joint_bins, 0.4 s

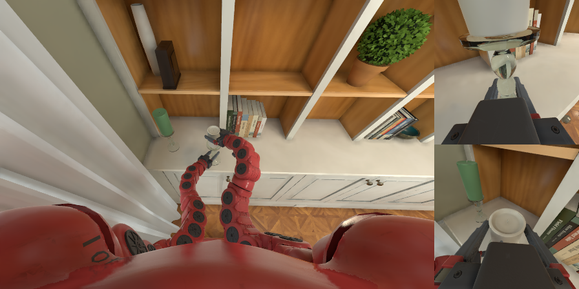R joints 6 4 -24 29 0 -28 -53, 674 37 270, 70 56 -45, 63 -78 0, 77. L joints 44 -1 -24 16 31 -17 -101, 677 29 86, 82 -48 -31, -50 -87 0, 32. Torso joints 864. Camera 158 2 865, 60 2 -80, 3 -100 0

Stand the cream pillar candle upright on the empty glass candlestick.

126 127 128 131 129 126 126 254 128 128 128 128 128 128 128 88 128
